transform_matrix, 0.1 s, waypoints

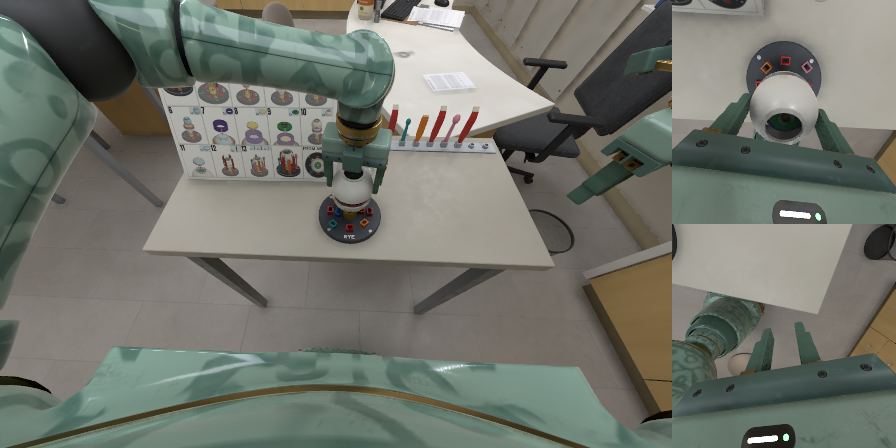R 386 -364 222, 1 -1 -100, 42 -91 1, 30. L 473 -20 125, 0 0 -100, -17 -99 0, 85. Base. Camera 158 2 478, 52 2 -86, 4 -100 0
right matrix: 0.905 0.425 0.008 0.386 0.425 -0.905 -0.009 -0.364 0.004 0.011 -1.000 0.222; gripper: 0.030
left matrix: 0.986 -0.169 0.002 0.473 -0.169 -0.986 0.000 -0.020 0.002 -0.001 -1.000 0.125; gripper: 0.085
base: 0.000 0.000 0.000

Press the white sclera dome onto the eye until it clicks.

right matrix: 0.905 0.425 0.008 0.387 0.425 -0.905 -0.009 -0.364 0.004 0.011 -1.000 0.222
left matrix: 0.986 -0.168 -0.006 0.472 -0.168 -0.986 -0.005 -0.020 -0.005 0.006 -1.000 0.121; gripper: 0.075
